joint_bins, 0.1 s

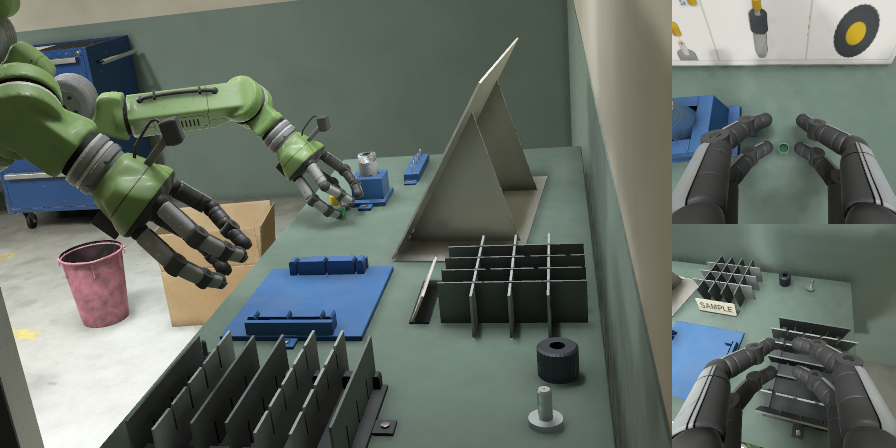R joints 23 -24 67 66 51 -86 79, 597 -303 171, 69 16 -71, 23 -97 0, 17, tips 18 -16 146, 18 17 146, -18 17 146, -18 -17 146. L joints 22 -30 61 58 40 -62 70, 559 305 32, 66 -7 -75, -11 -99 0, 26, tips 18 21 147, 18 -21 147, -18 -21 147, -18 21 147. Torso joints 788. Base. Camera 947 -1048 469, -28 91 -32, 96 25 -12

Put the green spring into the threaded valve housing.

128 128 128 128 128 128 128 35 128 128 128 128 128 128 128 128 128 128 128 128 128 128 128 128 128 128 128 36 128 126 128 128 130 128 128 130 128 128 126 128 128 128 128 128
